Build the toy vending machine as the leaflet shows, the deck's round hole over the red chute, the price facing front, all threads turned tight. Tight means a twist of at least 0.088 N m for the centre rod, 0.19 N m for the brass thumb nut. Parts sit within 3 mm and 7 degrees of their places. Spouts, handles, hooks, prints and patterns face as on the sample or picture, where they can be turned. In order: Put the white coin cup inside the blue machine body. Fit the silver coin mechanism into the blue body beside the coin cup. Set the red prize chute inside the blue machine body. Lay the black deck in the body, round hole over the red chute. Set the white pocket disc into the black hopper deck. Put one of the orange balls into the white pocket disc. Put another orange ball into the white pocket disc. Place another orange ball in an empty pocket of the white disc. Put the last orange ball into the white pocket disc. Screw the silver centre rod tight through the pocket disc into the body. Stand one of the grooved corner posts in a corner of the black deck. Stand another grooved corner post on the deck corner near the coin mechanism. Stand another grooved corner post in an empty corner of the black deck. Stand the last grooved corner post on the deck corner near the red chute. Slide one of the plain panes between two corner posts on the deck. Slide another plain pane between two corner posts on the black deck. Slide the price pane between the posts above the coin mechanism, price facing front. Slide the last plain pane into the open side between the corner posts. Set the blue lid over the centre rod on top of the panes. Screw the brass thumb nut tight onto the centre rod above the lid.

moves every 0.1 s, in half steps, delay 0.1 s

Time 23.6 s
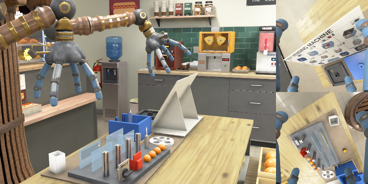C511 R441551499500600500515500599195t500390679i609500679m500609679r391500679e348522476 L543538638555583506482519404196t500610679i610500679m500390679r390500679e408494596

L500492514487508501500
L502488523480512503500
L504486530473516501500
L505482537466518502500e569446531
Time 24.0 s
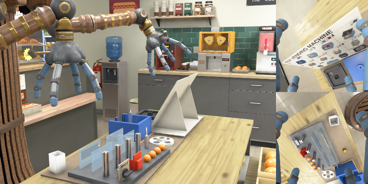C511 R441551499500600500515500599195t500390679i609500679m500609679r391500679e348522476 L543537641554584493474508404196t500610679i610500679m500390679r390500679e415488599

L506480538462520504500e580442542
L507480535465520504500e581450549
L505484531470518501500
L502488523479512501500
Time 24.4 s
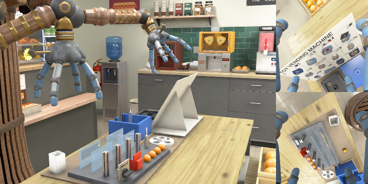C511 R441551500500600500515500599195t500390679i609500679m500609679r391500679e348522476 L545533647550579464461483410196t500610679i610500679m500390679r390500679e431477608

L501488513487508501500
L498496507493504501500
hold
hold
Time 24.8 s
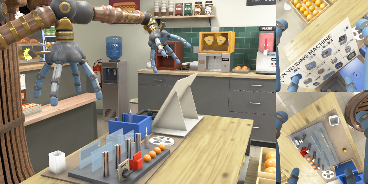C511 R441551499500600500515500599195t500390679i609500679m500609679r391500679e348522476 L546531649547576455456475413196t500610679i610500679m500390679r390500679e435475611

hold
hold
Le499536501
Le499572504
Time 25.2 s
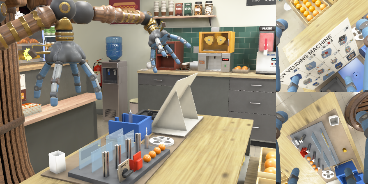C511 R441551499500600500515500599195t500390679i609500679m500609679r391500679e348521476 L546531649547576455457475413196t500610679i610500679m500390679r390500679e435478611

Le500580508
Le503580514
Le501578518
Le502576523
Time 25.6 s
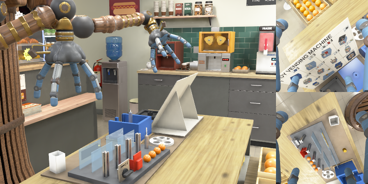C511 R441551499500600500515500599195t500390679i609500679m500609679r391500679e348522476 L546531649547576455457476413196t500610679i610500679m500390679r390500679e435495614

Le501578527
Le502574531
Le504566533
Le504564535
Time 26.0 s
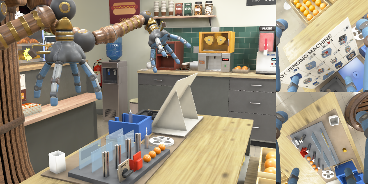C511 R441551499500600500515500599195t500390679i609500679m500609679r391500679e348522476 L545531649547576455457476413196t500610679i610500679m500390679r390500679e435511620

Le504564538
Le504560541
Le504556544
L499498504e505552545
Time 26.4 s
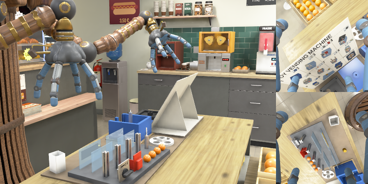C511 R441551499500600500515500599195t500390679i609500679m500609679r391500679e348522476 L546531649547576455457476413196t500610679i610500679m500390679r390500679e436525629

Le505550545
Le505546548
Le505542548
Le505540548
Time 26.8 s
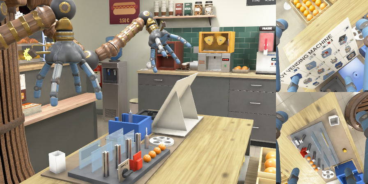C511 R441551499500600500515500599195t500390679i609500679m500609679r391500679e348522476 L546531649547576455457476413196t500610679i610500679m500390679r390500679e437535639

Le505538551
Le505534551
Le505530551
Le505528551
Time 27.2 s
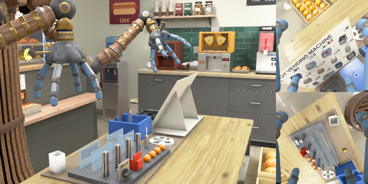C511 R441551499500600500515500599195t500390679i609500679m500609679r391500679e348522476 L546531649547576455457476413196t500610679i610500679m500390679r390500679e437543650

Le505526551
Le505524551
Le505520551
Le505518551
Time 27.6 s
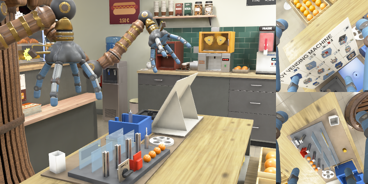C511 R441551499500600500515500599195t500390679i609500679m500609679r391500679e348522476 L546531649547576455457476413196t500610679i610500679m500390679r390500679e438549662

Le506516550
Le506514550
L497498503e504508538
Le501504518
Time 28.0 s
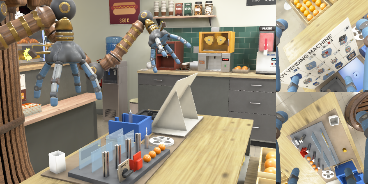C511 R441551499500600500515500599195t500390679i609500679m500609679r391500679e348522476 L546532649547576455457476413196t500610679i610500679m500390679r390500679e439552672

hold
hold
hold
hold
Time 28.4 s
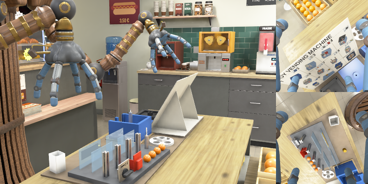C511 R441551499500600500515500599195t500390679i609500679m500609679r391500679e348522476 L545532649547576455457475413196t500610679i610500679m500390679r390500679e439552672

L494500511501500501500
L488500520504500504500
L484502524507502507500
L485500525507502507500e511494517
L487500527507500507500e515498553
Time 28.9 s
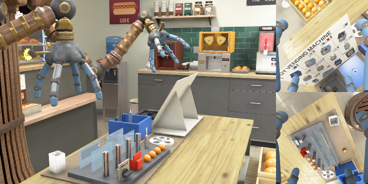C511 R441551499500600500515500599195t500390679i609500679m500609679r391500679e348522476 L543532653544579457457477413196t500610679i610500679m500390679r390500679e441551675

L484502527507500507500e517502587
L484504527507500507500e515500599
L484504524506500509500e514494595
L484504524504502507500e511488586
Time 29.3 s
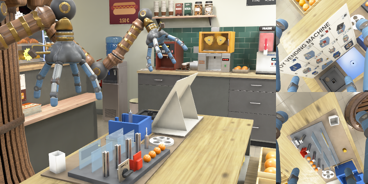C511 R441551499500600500515500599195t500390679i609500679m500609679r391500679e348522476 L540533658540584463458481411196t500610679i610500679m500390679r390500679e444551694

L486502522504502507500e512486578
L486502522506502509500e512482572
L481504529507502510500e511474584
L477504536508500511500e511464598
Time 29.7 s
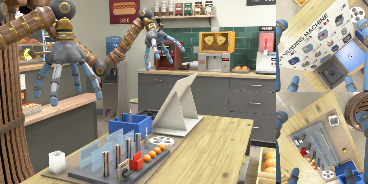C511 R441551499500600500515500599195t500390679i609500679m500609679r391500679e348522476 L537534662535588467459483411196t500610679i610500679m500390679r390500679e446548712

L474506545511500514500e511456601
L471508550512502516500e511444603
L467508555515502519500e510434605
L462510559517502520500e507428599
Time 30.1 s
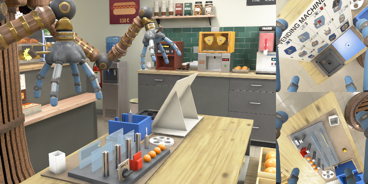C511 R441551499500600500515500599195t500390679i609500679m500609679r391500679e348522476 L531537672525594477460488409196t500610679i610500679m500390679r390500679e447537735

L464510560517502520500e506426589
L464508560517502520500e504424579
L464508557517500520500e502426568
L468506553515500519500e502432554
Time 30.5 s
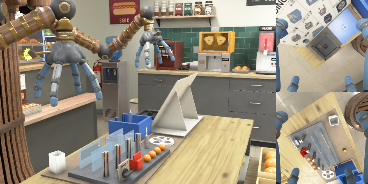C511 R441551499500600500515500599195t500390679i609500679m500609679r391500679e348522476 L523540686511599490461495408196t500610679i610500679m500390679r390500679e447521754

L474506545512500516500e501444541
L481504532508500511500e501462524
L487502521506500509500e501474513
L491500511e503484506
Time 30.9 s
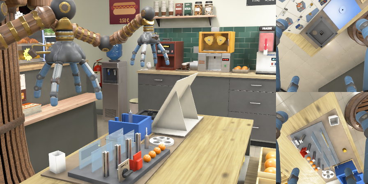C511 R441551499500600500515500599195t500390679i609500679m500609679r391500679e348522476 L518541695501600499461500408196t500610679i610500679m500390679r390500679e447512761

L496498504
hold
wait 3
L497498500
L496498499
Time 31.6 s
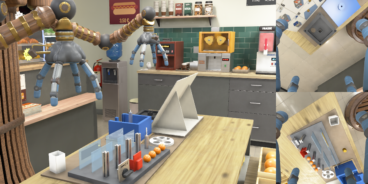C511 R441551499500600500515500599195t500390679i609500679m500609679r391500679e348522476 L517541695500600500462500408196t500610679i610500679m500390679r390500679e447512761

hold
hold
L499498501
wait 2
R496500501
R494504500501502499500
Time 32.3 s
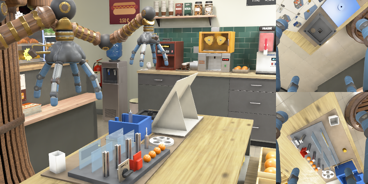C511 R441551499500600500515500599195t500390679i609500679m500609679r391500679e347522476 L517541695500600500461500408196t500610679i610500679m500390679r390500679e447512761

R492510500503502497500e489504503
R489514500503504494500e480506503
R487516498504504493500e474512505
R486520497506504492500e470518509
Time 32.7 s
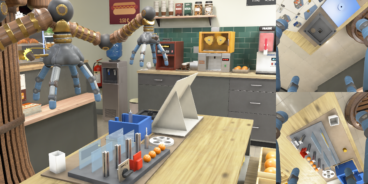C511 R439554499503600502517497598195t500390679i609500679m500609679r391500679e342524477 L517541695500600500461500408196t500610679i610500679m500390679r390500679e447512761

R484522498506506492500e464520512
R483526500506508489500e456520515
R483526500507508487500e450522518
R480528500509508486500e449526522
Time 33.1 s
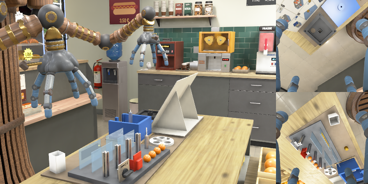C511 R437560498510599506521491597195t500390679i609500679m500609679r391500679e331529481 L517541695500600500461500408196t500610679i610500679m500390679r390500679e447512761

R482526501507508485500e447528526
R482524501507510485500e447528529
R484524501509512483500e446530533
R486522503507510482500e446530536
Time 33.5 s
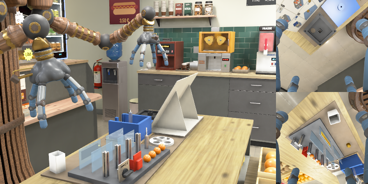C511 R433566498522597511527483595195t500390679i609500679m500609679r391500679e318535488 L517541695500600500461500408196t500610679i610500679m500390679r390500679e447512761

R487518504506510480500e447530540
R489514505507512479500e448530544
R490510504507512479500e450530546
R491506503505512479500e455530546
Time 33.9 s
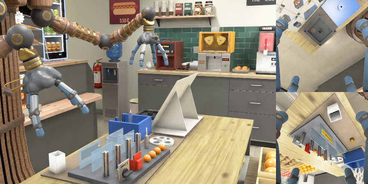C511 R432570499538591514531473591195t500390679i609500679m500609679r391500679e306542498 L517541695500600500461500408196t500610679i610500679m500390679r390500679e447512761

R494502503505512479500e460528547
R496498504505510479500
R497494503502510479500e468526548
R499492501502512479500
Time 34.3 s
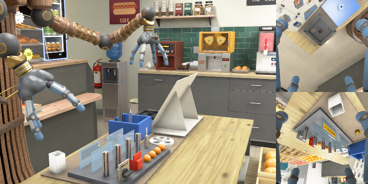C511 R432570499554583513534465587195t500390679i609500679m500609679r391500679e297548509 L517541695500600500461500408196t500610679i610500679m500390679r390500679e447512761

R499490499502510482500e477520539
R499488499502508484500e480516534
R499488499502508484500e484516532
R500488497500508486500e487516532
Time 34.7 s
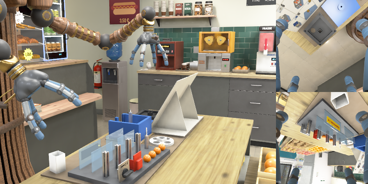C511 R432568499565575509535459584195t500390679i609500679m500609679r391500679e291552518 L517541695500600500462500408196t500610679i610500679m500390679r390500679e447512761

R499488499500508489500e491514528
R499490499499506490500e494510523
R499492499500504492500
R497494500500502494500
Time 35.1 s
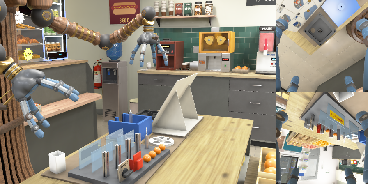C511 R433565498572569506536456583195t500390679i609500679m500609679r391500679e289555524 L517541695500600500461500408196t500610679i610500679m500390679r390500679e447511761

hold
R499498501
hold
hold
hold
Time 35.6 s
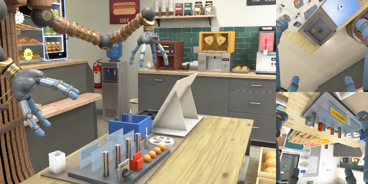C511 R433565498573568505536456582195t500390679i609500679m500609679r391500679e289555525 L517541695500600500461500408196t500610679i610500679m500390679r390500679e447512761

hold
hold
R497496503
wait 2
R503490500500504494500t500501500i499500500m500499500r501500500
R507480502502506487500t500507500i494500500m500494500r506500500
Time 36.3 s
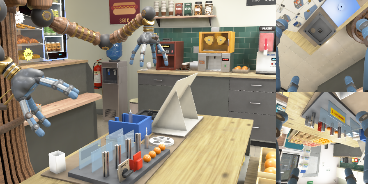C511 R433564498573568505536456582195t500390679i609500679m500609679r391500679e289556526 L517541695500600500461500408196t500610679i610500679m500390679r390500679e447511761

R513470504503508483500t500512500i488500500m500488500r512500500
R520462506502512479500t500511500i489500500m500489500r511500500
R525456506500514475500t500508500i489500500m500489500r511500500
R527452505502516473500t500505500i489500500m500489500r511500500
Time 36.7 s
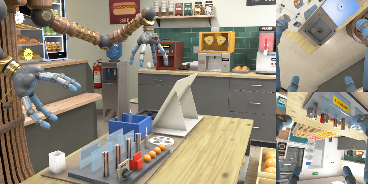C511 R437557498582557500535449579175t500403679i597500679m500597679r403500679e291562534 L517541695500600500461500408196t500610679i610500679m500390679r390500679e447511761

R528454503502516473500t500505500i489500500m500489500r511500500
R531458506502516473500t500506500i489500500m500489500r511500500
R531460506502518476500t500507500i489500500m500489500r511500500
R530462508502518479500t500508500i489500500m500489500r511500500
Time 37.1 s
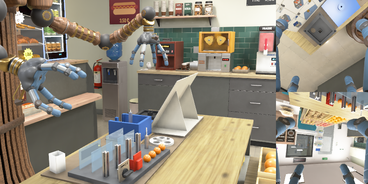C511 R445547499591539490534441574155t500410679i585500679m500585679r415500679e299570546 L517541695500600500461500408196t500610679i610500679m500390679r390500679e447511761

R530468508500516480500t500508500i489500500m500489500r511500500
R532472508500518483500t500509500i489500500m500489500r511500500
R534476509502518487500t500509500i490500500m500490500r510500500
R535482508502518490500t500509500i495500500m500495500r505500500
